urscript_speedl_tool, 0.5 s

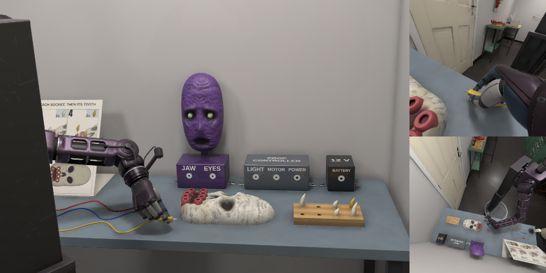R -121 555 1170, 54 84 0, 1 0 -100, 3, tips 13 27 104, 13 48 105, 5 37 55, -8 33 49, -18 33 45. Base. Camera 1390, -1 28 96, 100 5 0

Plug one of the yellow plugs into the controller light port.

speedl(in_tool([0.080, -0.017, -0.036, 0.53, 0.00, -0.81]), a=5)
rq_move(255)
set_thumb([0.000, 0.000, 0.000])
set_index([0.000, 0.000, 0.000])
set_middle([0.000, 0.000, 0.003])
set_ring([-0.001, 0.001, 0.003])
set_little([0.000, 0.002, 0.001])
set_base([0.000, 0.000, 0.000])
